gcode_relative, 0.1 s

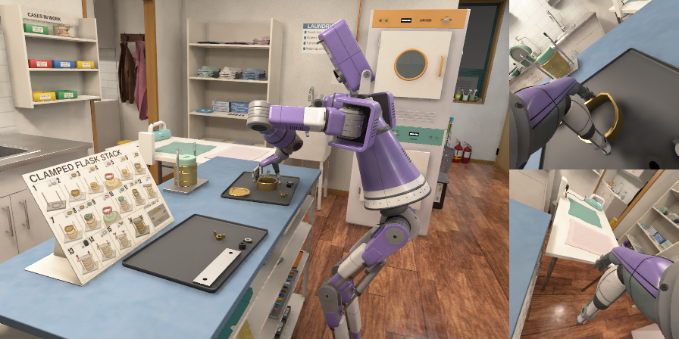R 507 -482 168, 1 2 -100, 95 -30 1, 96, tips 15 -9 124, 24 103 125, 6 103 125, -10 40 66. L 424 76 38, 0 0 -100, -96 -27 0, 96, tips 15 9 124, 24 -102 126, 7 -102 126, -10 -40 66. Base. Camera -267 1465 536, 46 -84 -28, -87 -49 4

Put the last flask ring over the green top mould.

T2 G91 G1 X0.0 Y0.0 Z0.0 A0.0 B0.0 C0.0 S89.3
T2 M100 (thumb) 0.0 -6.1 0.8
T2 M100 (index) 0.3 1.8 -0.3
T2 M100 (middle) -1.0 4.2 0.0
